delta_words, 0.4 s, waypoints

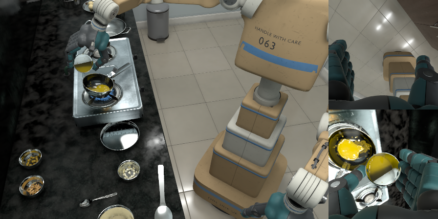R -342 738 976, -48 88 -3, -88 -48 -2, 73, tips 0 -52 180, 43 47 184, 14 47 184, -14 47 184, -43 47 184. L 343 898 334, 0 100 0, -83 0 56, 156, tips 0 97 180, 43 -93 183, 14 -93 183, -14 -93 183, -43 -93 183. Camera 1008, 0 73 68, 100 0 0

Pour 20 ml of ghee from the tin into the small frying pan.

R left 2 up 17 away 4 tipnear 9 tipright 4 close 15t500512499i500494500m500493499r500494500l500494500 L right 0 tipaway 0
